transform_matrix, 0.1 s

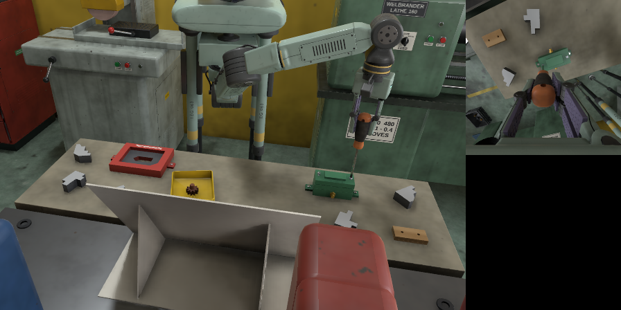R 624 360 1125, 0 0 -100, -50 -87 0, 31. Base. Camera 1521 4 1594, -84 2 -54, 0 100 3
matrix: 0.866 -0.499 0.001 0.624 -0.499 -0.866 0.004 0.360 -0.001 -0.004 -1.000 1.125; gripper: 0.031
base: 0.000 0.000 0.000

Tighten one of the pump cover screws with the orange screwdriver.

matrix: 0.794 -0.608 -0.005 0.623 -0.608 -0.794 0.001 0.361 -0.005 0.003 -1.000 1.122; gripper: 0.022
